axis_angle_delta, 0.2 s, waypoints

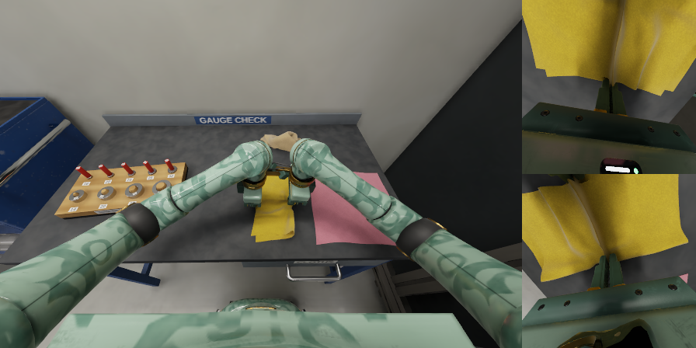R 435 -99 839, 1 7 -100, 100 -7 0, 5. L 429 23 839, 0 3 -100, -100 3 0, 2. Base. Head 0 52. Camera 151 0 1343, 62 0 -79, 0 -100 0

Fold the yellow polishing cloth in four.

right position: -0.2 -0.1 2.0; rotation: -0.70 0.71 0.07 0.1; gripper: 0.6
left position: 0.0 0.0 2.0; rotation: 0.72 0.69 -0.11 0.2; gripper: 0.2
base: 0.0 0.0 0.0
